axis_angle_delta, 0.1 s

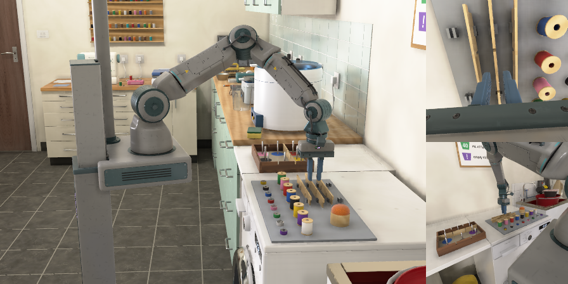R 563 -234 71, 0 0 -100, -97 24 0, 19. Base. Camera -199 -1643 624, 27 93 -27, 96 -28 0

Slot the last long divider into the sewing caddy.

position: 0.0 0.0 -0.3
base: 0.0 0.0 0.0
